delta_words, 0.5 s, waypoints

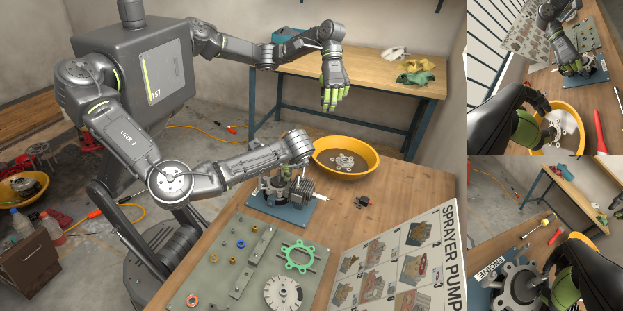R 149 584 678, 0 100 6, 24 -6 97, 0, tips 18 36 106, 19 54 108, 6 45 62, -10 43 56, -22 42 51. L 282 444 851, 1 100 -2, 0 2 100, 26, tips 15 -26 124, 23 -67 125, 6 -67 125, -10 -40 66, -21 -39 60. Base. Camera 1476, -1 60 80, 100 2 0

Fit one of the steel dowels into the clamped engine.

R right 10 down 2 away 2 tipaway 2 tipright 2t500503499i500496498m500500500r500499500l501499501 L right 0 tipaway 0 open 1t500501501i500500500m500499500r500499499l500500500 B500500500
